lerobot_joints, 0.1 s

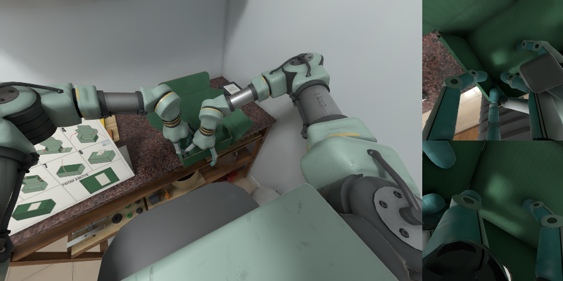R joints 95 38 -119 115 -110 60 -33, 430 -129 846, 0 25 -97, 4 -97 -25, 122, tips 0 -70 147, 60 32 147, -59 34 146. L joints 98 4 -109 90 -105 79 -22, 468 -67 904, 2 -7 -100, 10 -99 7, 31, tips 0 25 146, 21 -8 145, -21 -9 145. Torso joints 363. Base. Head -24 51. Camera 93 -34 1391, 57 -25 -78, -41 -91 0
{"right_j1.pos": 94.5, "right_j2.pos": 38.5, "right_j3.pos": -118.6, "right_j4.pos": 114.7, "right_j5.pos": -110.1, "right_j6.pos": 59.9, "right_j7.pos": -33.3, "right_grip.pos": 86, "right_thumb_x.pos": 0.0, "right_thumb_y.pos": -69.9, "right_thumb_z.pos": 146.6, "right_index_x.pos": 59.9, "right_index_y.pos": 32.0, "right_index_z.pos": 147.4, "right_middle_x.pos": -59.2, "right_middle_y.pos": 34.3, "right_middle_z.pos": 146.3, "left_j1.pos": 97.5, "left_j2.pos": 3.8, "left_j3.pos": -109.1, "left_j4.pos": 90.5, "left_j5.pos": -105.4, "left_j6.pos": 79.4, "left_j7.pos": -22.1, "left_grip.pos": 22, "left_thumb_x.pos": 0.0, "left_thumb_y.pos": 25.3, "left_thumb_z.pos": 146.4, "left_index_x.pos": 20.8, "left_index_y.pos": -8.1, "left_index_z.pos": 145.2, "left_middle_x.pos": -21.4, "left_middle_y.pos": -8.8, "left_middle_z.pos": 145.4, "t1.pos": 363.2, "forward.pos": 0.0, "left.pos": 0.0, "turn_left.pos": 0.0, "pan.pos": -24.2, "tilt.pos": 51.5}

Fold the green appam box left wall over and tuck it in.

{"right_j1.pos": 93.7, "right_j2.pos": 38.3, "right_j3.pos": -118.4, "right_j4.pos": 113.1, "right_j5.pos": -107.4, "right_j6.pos": 59.8, "right_j7.pos": -35.8, "right_grip.pos": 86, "right_thumb_x.pos": 0.0, "right_thumb_y.pos": -72.4, "right_thumb_z.pos": 146.0, "right_index_x.pos": 57.0, "right_index_y.pos": 35.5, "right_index_z.pos": 147.8, "right_middle_x.pos": -59.2, "right_middle_y.pos": 33.6, "right_middle_z.pos": 146.0, "left_j1.pos": 96.8, "left_j2.pos": 4.0, "left_j3.pos": -109.6, "left_j4.pos": 90.5, "left_j5.pos": -105.7, "left_j6.pos": 79.0, "left_j7.pos": -22.0, "left_grip.pos": 26, "left_thumb_x.pos": 0.0, "left_thumb_y.pos": 26.4, "left_thumb_z.pos": 146.4, "left_index_x.pos": 22.5, "left_index_y.pos": -14.9, "left_index_z.pos": 147.9, "left_middle_x.pos": -22.4, "left_middle_y.pos": -15.3, "left_middle_z.pos": 147.4, "t1.pos": 362.7, "forward.pos": 0.0, "left.pos": 0.1, "turn_left.pos": 0.0, "pan.pos": -24.2, "tilt.pos": 51.5}
